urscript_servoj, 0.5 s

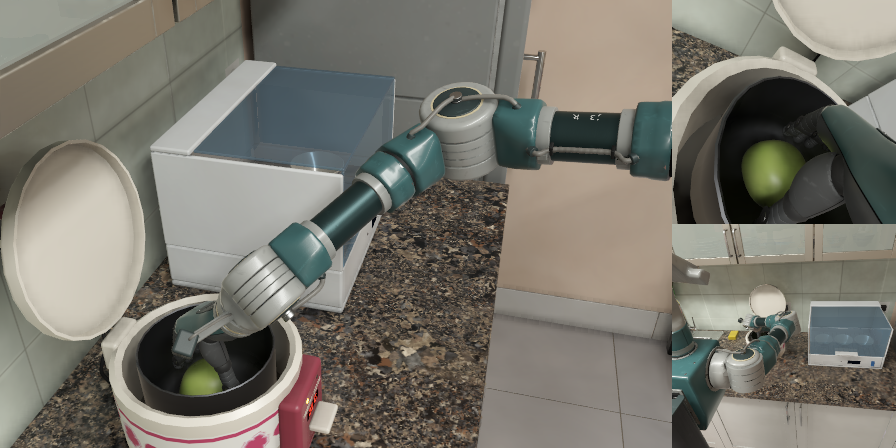R joints 83 15 -105 71 -131 71 -85, 680 -22 1014, 1 0 -100, 91 -42 1, 95, tips 15 -8 124, 21 101 126, 4 101 125, -13 102 122, -27 100 104. Torso joints 856. Camera 337 584 1687, 22 -81 -54, -97 -26 0
servoj([1.4478, 0.2605, -1.8322, 1.2376, -2.2855, 1.2355, -1.4826])
rq_move(4)
set_thumb([0.015, -0.008, 0.124])
set_index([0.021, 0.101, 0.126])
set_middle([0.004, 0.101, 0.125])
set_ring([-0.013, 0.102, 0.122])
set_little([-0.027, 0.100, 0.104])
set_torso([0.856])

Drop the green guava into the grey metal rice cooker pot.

servoj([1.6128, 0.3091, -1.7617, 1.3971, -2.1663, 1.4006, -1.5147])
rq_move(9)
set_thumb([0.015, -0.008, 0.125])
set_index([0.021, 0.104, 0.125])
set_middle([0.004, 0.101, 0.126])
set_ring([-0.013, 0.101, 0.122])
set_little([-0.027, 0.101, 0.105])
